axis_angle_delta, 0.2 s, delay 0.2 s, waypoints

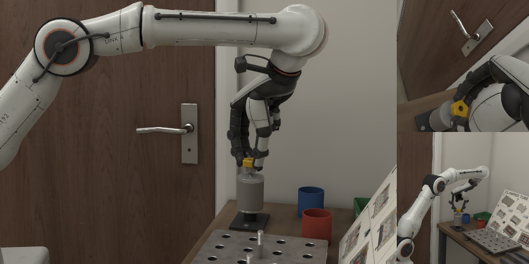R 633 76 140, 0 0 -100, -34 94 0, 25, tips 21 43 176, 34 88 178, 9 89 178, -15 60 79, -31 59 72. Camera 457 -957 388, 6 98 -18, 100 -6 -1

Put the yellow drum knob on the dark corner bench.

position: 0.0 0.0 1.3; rotation: 0.25 0.63 -0.73 0.7; gripper: 1.0; thumb: 0.3 3.6 -1.4; index: -0.4 -1.9 -0.7; middle: -0.1 -1.7 -0.8; ring: 0.0 0.0 0.0; little: 0.1 -0.1 0.1
